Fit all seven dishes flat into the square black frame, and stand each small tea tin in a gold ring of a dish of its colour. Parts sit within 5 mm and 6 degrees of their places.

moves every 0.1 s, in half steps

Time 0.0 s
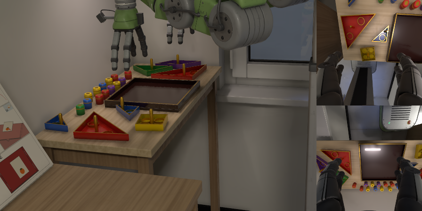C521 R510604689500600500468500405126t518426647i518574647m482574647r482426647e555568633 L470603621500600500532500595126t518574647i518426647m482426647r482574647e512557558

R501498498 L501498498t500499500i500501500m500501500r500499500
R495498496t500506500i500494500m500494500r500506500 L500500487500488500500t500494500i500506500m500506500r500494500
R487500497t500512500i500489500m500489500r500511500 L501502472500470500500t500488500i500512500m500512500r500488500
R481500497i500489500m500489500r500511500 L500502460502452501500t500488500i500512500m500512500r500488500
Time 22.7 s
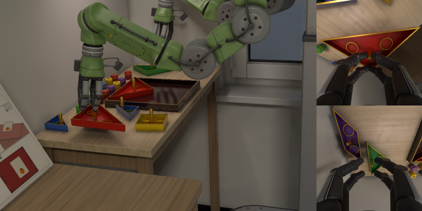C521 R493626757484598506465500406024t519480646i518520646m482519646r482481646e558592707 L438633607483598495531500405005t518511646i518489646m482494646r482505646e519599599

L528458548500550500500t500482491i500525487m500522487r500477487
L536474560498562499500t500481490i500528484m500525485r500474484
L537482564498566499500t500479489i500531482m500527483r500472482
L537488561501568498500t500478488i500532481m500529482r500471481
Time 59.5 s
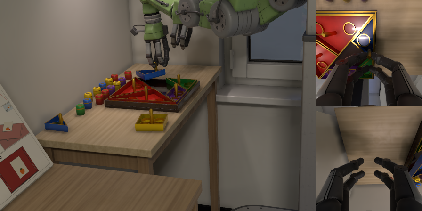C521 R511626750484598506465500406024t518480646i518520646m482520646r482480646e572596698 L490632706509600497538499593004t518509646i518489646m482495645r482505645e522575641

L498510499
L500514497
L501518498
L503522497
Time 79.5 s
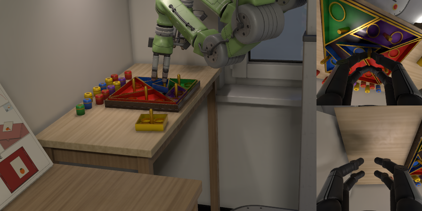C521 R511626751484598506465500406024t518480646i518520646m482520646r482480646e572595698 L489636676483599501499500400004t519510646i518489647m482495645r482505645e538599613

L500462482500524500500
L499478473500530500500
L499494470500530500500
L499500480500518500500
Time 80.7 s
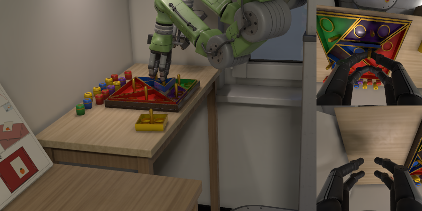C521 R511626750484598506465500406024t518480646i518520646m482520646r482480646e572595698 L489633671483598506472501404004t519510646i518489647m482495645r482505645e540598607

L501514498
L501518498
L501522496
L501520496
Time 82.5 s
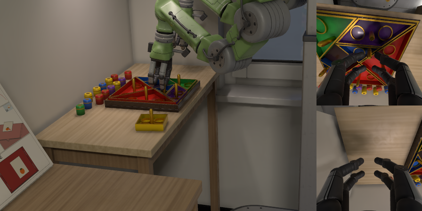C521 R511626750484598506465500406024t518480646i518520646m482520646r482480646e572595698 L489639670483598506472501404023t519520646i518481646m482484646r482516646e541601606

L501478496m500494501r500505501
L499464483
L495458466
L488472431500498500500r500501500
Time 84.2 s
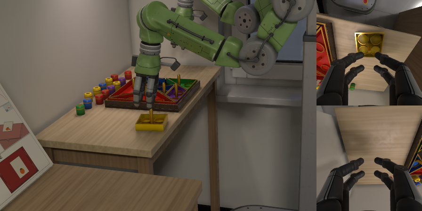C521 R511626750484598506465500406024t518480646i518520646m482520646r482480646e572595697 L478635616483599503481500402024t519520647i518480646m482480646r482520646e558598591

L501512498t500497500i500502500m500502500r500498500
L501526498t500496499i500504499m500504499r500496499
L501530498t500489496i500514495m500514495r500486495
L500526500t500498500i500501500m500501500r500498500
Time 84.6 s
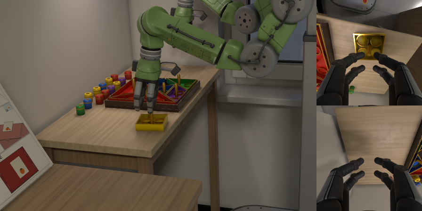C521 R511626750484598506465500406024t518480646i518520646m482520646r482480646e572595697 L478639615483599503481500402015t519515646i518484645m482485645r482515645e559600590

L501516498t500493498i500509497m500509497r500491497
L501508498t500505502i500495503m500494503r500506503
L501502498
Lt500506502i500494503
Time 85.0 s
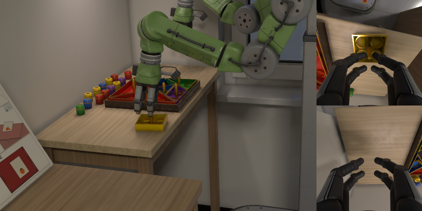C521 R511626750484598506465500406024t518480646i518520646m482520646r482480646e572595697 L478642615483599503481500402014t519515646i518485646m482486646r482514646e559600590

Lt500502501i500497501
Li500499500
Lt500497500i500504500m500503500r500497500
Lt500494500i500506500m500505500r500495500
Lt500494500m500505500r500495500
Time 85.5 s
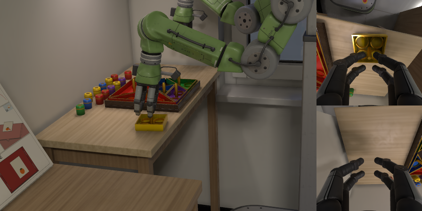C521 R511626750484598506465500406024t518480646i518520646m482520646r482480646e572595697 L478642615483599503481500402014t519515647i518485647m482485647r482515647e559600590

Lt500494500i500506500m500505500r500495500
Lt500494500i500506500m500505500r500495500
Lt500499499i500501499m500505500r500495500
Lm500505500r500495500
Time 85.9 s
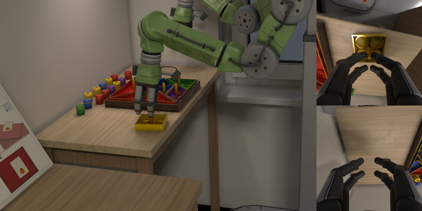C521 R511626750484598506465500406024t518480646i518520646m482520646r482480646e572595697 L478641615483599503481500402008t519511648i518488648m482491647r482509647e559600590

Lm500505500r500495500
Lt500488496i500516494m500511495r500489495
Lt500480491i500527487m500522487r500478487
Lt500475487i500535480m500529480r500471480
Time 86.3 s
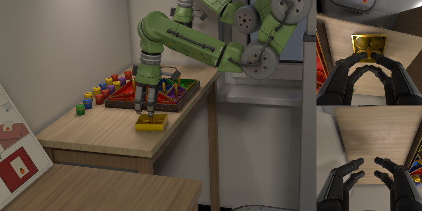C521 R511626750484598506465500406024t518480646i518520646m482520646r482480646e572595697 L478642615483599503481500402005t519510647i518488647m482494646r482505646e559601590

hold
hold
L502478501500496500500t500483492i500525488m500519489r500481489
L502456507500494500500t500488495i500517493m500511494r500489494
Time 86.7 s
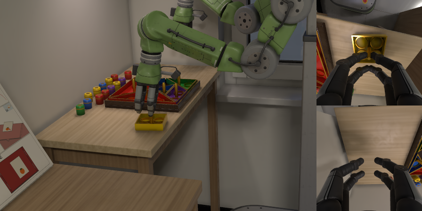C521 R511626750484598506465500406024t518480646i518520646m482520646r482480646e572595697 L478640615483599503482500402004t519509647i518489647m482495645r482505646e559600590

L505440522502492501500
L504432541500488500500t500487494i500520491m500513493r500487493
L508434570500482500500t500485493i500523489m500517491r500483491
L509446597500478500500t500482491i500526487m500520489r500480489
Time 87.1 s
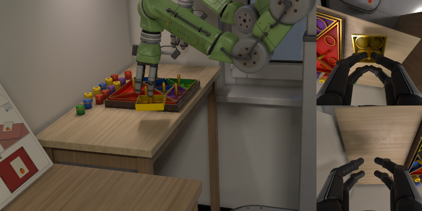C521 R511626750484598506465500406024t518480646i518520646m482520646r482480646e572595697 L479628622482598502490500401005t519510647i518489647m482494645r482505645e553596592

Re500502500 L510464611500476500500t500480490i500529485m500522487r500478487e447474534
L510476617501474498500t500478489i500531483m500525485r500475485
L512488618503472500500t500476487i500534480m500528482r500472482
L512496618503472500500
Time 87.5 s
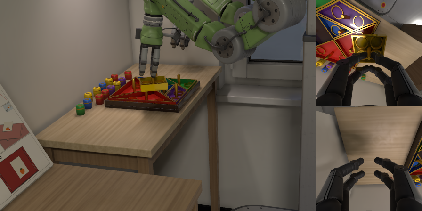C521 R511626750484598506465500406024t518480646i518520646m482520646r482480646e572595697 L481621646483598498508499400004t519509647i518489647m482495645r482505645e542591601

L512498618503474500500m500527483
L512498618503474500500
L511502615503476500500
L511506610503478500500
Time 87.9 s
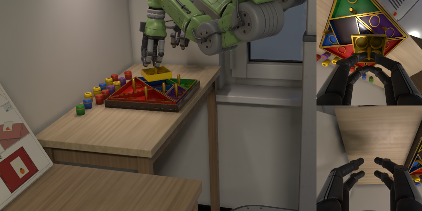C521 R511626750484598506465500406024t518480646i518520646m482520646r482480646e572595697 L484622674483598494530499405004t519509647i518489647m482495645r482505645e533589619

L508518594503482500500
L507530575503486500500
L505540546503490500500
L503542524502492501500
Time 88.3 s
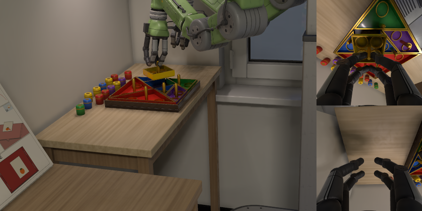C521 R511626751484598506465500406024t518480646i518520646m482520646r482480646e572595697 L485627691484598492541499409004t519509647i518489647m482495645r482505645e529591632

L500528506
L498510499
L500500497503500500500
hold
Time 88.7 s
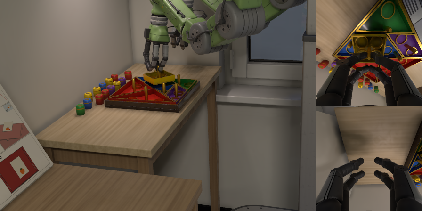C521 R511626750484598506465500406024t518480646i518520646m482520646r482480646e572595697 L485631693484598492543500410004t519509647i518489647m482495645r482505645e529593632

L500500497
L500504497500504500500
L503506497500506500500
L504508498
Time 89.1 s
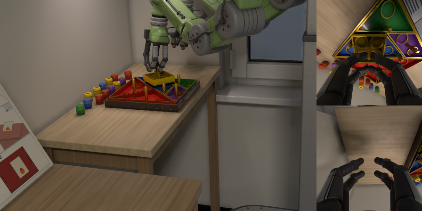C521 R511626751484598506465500406024t518480646i518520646m482520646r482480646e572595697 L485632693484598493541500409004t519509647i518489647m482495645r482505645e529594632

L503510497
L501512498
L500518497
L501520498
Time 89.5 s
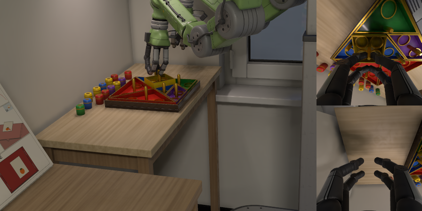C521 R511626751484598506465500406024t518480646i518520646m482520646r482480646e572595697 L486635693484598493540500408004t519509647i518489647m482495645r482505645e530596631

L500520497
L501514498
L501506498
hold
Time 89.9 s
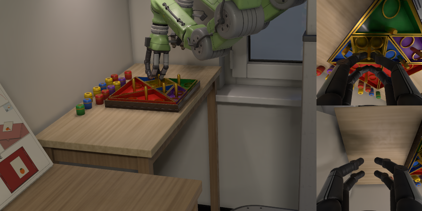C521 R511626751484598506465500406024t518480646i518520646m482520646r482480646e572595697 L486639693484598493540500409004t519509647i518489647m482495645r482505645e530597631

hold
L500500497t499482491i501527486m500521488r500479488
L500502497t500494498i500510497m500508497r500492497
Lt500501500i500499500m500499500r500501500
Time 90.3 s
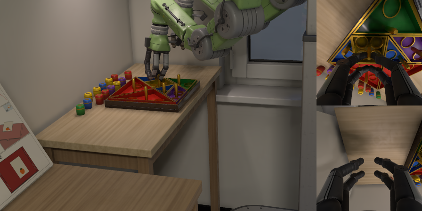C521 R511626750484598506465500406024t518480646i518520646m482520646r482480646e572595697 L485639693484598493540500408006t519510647i518488648m482494646r482506646e530598631

Lt500501500i500499500m500499500r500501500
Lt500501499i500498499m500498499r500501499
Lt500502499i500498499m500498499r500502499
Lt500505500i500495500m500494500r500506500
L501496498t500511500i500490500m500488501r500513501
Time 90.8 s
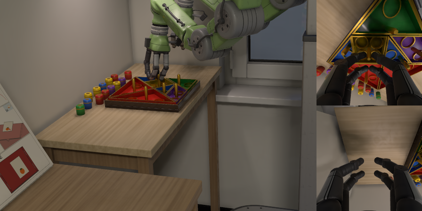C521 R511626751484598506465500406024t518480646i518520646m482520646r482480646e572595697 L485639693484598493540500408012t519513647i518485647m482491645r482508645e530598631

L501488498t500514500i500486500m500483501r500518501
L498476496i500490500m500486501
L481464486500504503500
L454460474500508503500
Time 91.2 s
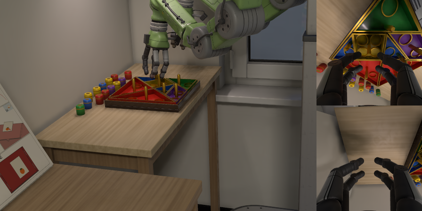C521 R511626751484598506465500406024t518480646i518520646m482520646r482480646e572595697 L484635692483598493539500408037t519527647i518473647m482475646r482525646e529596631

L427472459499512504500
L407486449499514507500m500499500
L395496444499516510500
L394498443499520510500
